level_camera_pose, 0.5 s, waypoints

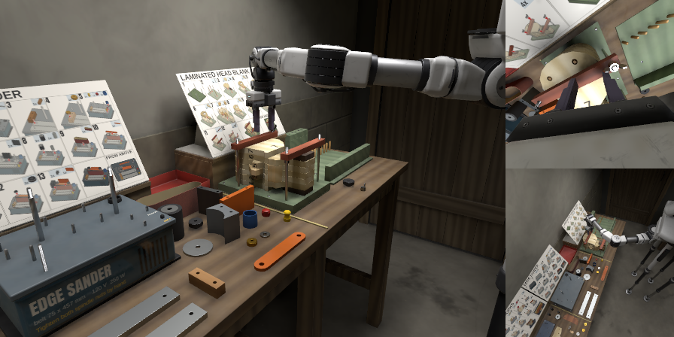R 32 251 1137, 0 100 0, 83 0 56, 47. Base. Camera 1248, -1 33 94, 100 2 0
R508563534500600500583500556047 B500500500

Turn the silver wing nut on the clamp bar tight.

R508563544500600500583500555047
